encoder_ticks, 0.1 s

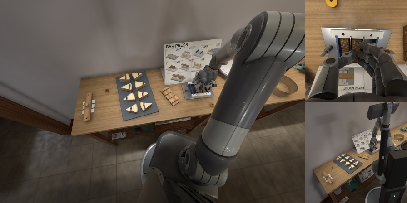R joints -7 31 -8 107 -5 50 -135, 589 11 67, 1 3 -100, -43 90 2, 6, tips 0 -12 175, 30 17 178, 0 17 177, -30 17 177. Torso joints 785. Base. Camera 0 178 755, 44 16 -88, 34 -94 0
1967,2396,1954,3263,1995,2612,516,6,0,-12,175,30,17,178,0,17,177,-30,17,177,785,0,0,2048

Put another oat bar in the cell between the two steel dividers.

1967,2398,1955,3265,1998,2605,517,0,0,-6,173,30,13,177,0,15,177,-30,16,177,785,0,0,2048
